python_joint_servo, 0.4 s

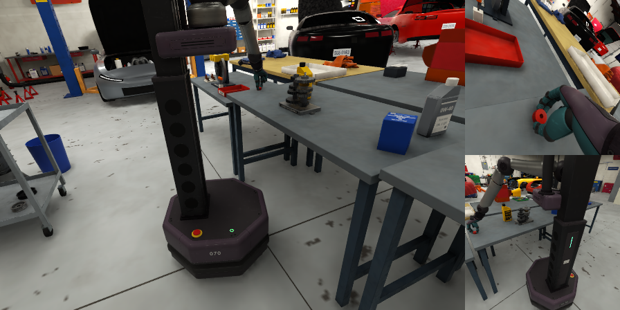R joints -68 89 -2 53 12 1 -9, 314 635 686, 0 0 -100, 41 91 1, 24, tips 15 27 124, 24 66 125, 6 67 125, -9 40 60, -21 40 54. Torso joints 745. Base. Camera 113 -984 1059, 0 88 -47, 100 -3 -7
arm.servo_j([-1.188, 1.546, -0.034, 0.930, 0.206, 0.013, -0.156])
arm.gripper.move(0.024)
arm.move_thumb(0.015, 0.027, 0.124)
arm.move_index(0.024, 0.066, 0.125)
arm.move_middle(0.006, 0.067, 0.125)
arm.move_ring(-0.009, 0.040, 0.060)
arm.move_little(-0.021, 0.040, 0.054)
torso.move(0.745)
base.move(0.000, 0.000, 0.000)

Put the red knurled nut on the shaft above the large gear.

arm.servo_j([-1.177, 1.397, -0.030, 1.095, 0.203, -0.003, -0.154])
arm.gripper.move(0.010)
arm.move_thumb(0.016, 0.040, 0.121)
arm.move_index(0.023, 0.059, 0.124)
arm.move_middle(0.006, 0.061, 0.123)
arm.move_ring(-0.009, 0.041, 0.057)
arm.move_little(-0.021, 0.041, 0.052)
